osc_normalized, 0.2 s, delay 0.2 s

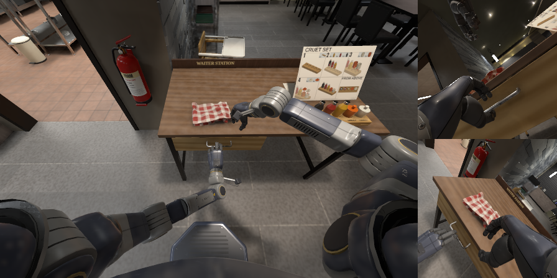R 543 -129 952, 0 0 -100, 91 42 0, 32, tips 15 23 124, 24 70 125, 6 71 125, -10 40 66, -21 39 60. L 540 -50 746, 85 1 -53, -53 0 -85, 28, tips 14 -25 124, 24 -68 126, 6 -68 125, -10 -40 66, -21 -39 60. Base. Head 0 54. Camera 106 -1 1452, 58 0 -81, 0 -100 0

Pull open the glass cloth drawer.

[0.000, 0.000, 0.000, 0.000, 0.000, 0.000, 0.32, 0.000, 0.000, 0.000, 0.000, 0.000, 0.000, 0.000, 0.000, 0.000, 0.000, 0.000, 0.000, 0.000, 0.000, 0.000, 0.079, 0.000, -0.048, 0.002, 0.014, -0.014, 0.41, 0.000, 0.000, 0.000, 0.000, 0.000, 0.000, 0.000, 0.000, 0.000, 0.000, 0.000, 0.000, 0.000, 0.000, 0.000, 0.000, 0.000, 0.000, 0.000, 0.000]
